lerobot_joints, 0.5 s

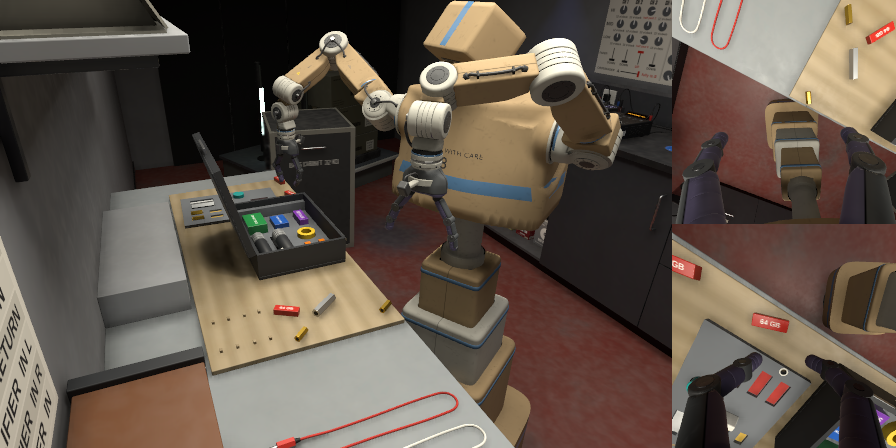R joints 38 130 -72 116 -53 17 -3, 88 -612 91, 0 0 -100, 1 100 0, 49, tips 0 -33 146, 0 32 146. L joints 132 -6 -119 76 -67 48 -99, 405 59 228, 0 0 -100, 0 -100 0, 126, tips 0 75 146, 0 -74 147. Torso joints 510. Base. Camera 1200 458 686, -71 -55 -45, -61 79 -1
{"right_j1.pos": 38.3, "right_j2.pos": 130.1, "right_j3.pos": -71.7, "right_j4.pos": 116.0, "right_j5.pos": -52.9, "right_j6.pos": 17.0, "right_j7.pos": -2.5, "right_grip.pos": 39, "right_thumb_x.pos": 0.0, "right_thumb_y.pos": -33.4, "right_thumb_z.pos": 145.8, "right_index_x.pos": 0.0, "right_index_y.pos": 32.4, "right_index_z.pos": 146.3, "left_j1.pos": 132.4, "left_j2.pos": -6.5, "left_j3.pos": -119.2, "left_j4.pos": 75.8, "left_j5.pos": -67.4, "left_j6.pos": 47.9, "left_j7.pos": -98.9, "left_grip.pos": 100, "left_thumb_x.pos": 0.0, "left_thumb_y.pos": 74.6, "left_thumb_z.pos": 146.0, "left_index_x.pos": 0.0, "left_index_y.pos": -74.0, "left_index_z.pos": 146.6, "t1.pos": 509.6, "forward.pos": 0.0, "left.pos": 0.0, "turn_left.pos": 0.0}

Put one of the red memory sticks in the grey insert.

{"right_j1.pos": 41.0, "right_j2.pos": 130.6, "right_j3.pos": -80.2, "right_j4.pos": 110.5, "right_j5.pos": -50.2, "right_j6.pos": 17.8, "right_j7.pos": 0.6, "right_grip.pos": 39, "right_thumb_x.pos": 0.0, "right_thumb_y.pos": -32.9, "right_thumb_z.pos": 145.9, "right_index_x.pos": 0.0, "right_index_y.pos": 32.3, "right_index_z.pos": 146.3, "left_j1.pos": 132.4, "left_j2.pos": -6.5, "left_j3.pos": -119.3, "left_j4.pos": 75.7, "left_j5.pos": -67.4, "left_j6.pos": 47.9, "left_j7.pos": -99.0, "left_grip.pos": 100, "left_thumb_x.pos": 0.0, "left_thumb_y.pos": 74.6, "left_thumb_z.pos": 146.0, "left_index_x.pos": 0.0, "left_index_y.pos": -74.0, "left_index_z.pos": 146.6, "t1.pos": 509.6, "forward.pos": 0.0, "left.pos": -0.1, "turn_left.pos": 0.0}
